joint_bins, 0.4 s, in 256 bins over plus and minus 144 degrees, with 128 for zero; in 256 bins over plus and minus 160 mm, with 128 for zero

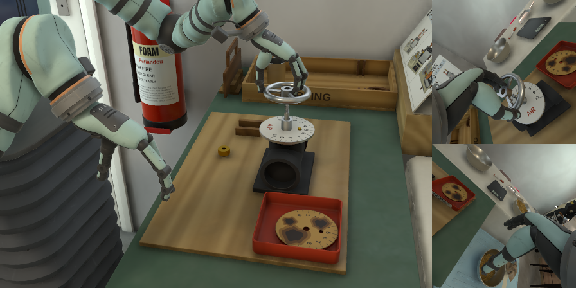R joints 31 32 -20 131 76 -139 97, 427 -178 236, 0 0 -100, 100 0 0, 81, tips 13 -10 103, 18 89 104, 3 90 105. L joints 33 32 -18 112 60 -118 79, 511 221 206, 0 0 -100, -99 -12 0, 50, tips 12 -6 105, 18 -69 105, 3 -69 105. Torso joints 312. Base. Camera 742 -618 599, -35 79 -51, 92 38 -5

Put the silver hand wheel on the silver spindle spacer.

128 128 128 128 128 128 128 255 128 128 128 128 128 128 128 128 128 127 128 126 127 125 130 127 112 128 128 128 128 128 128 128 128 128 128 128 128 128
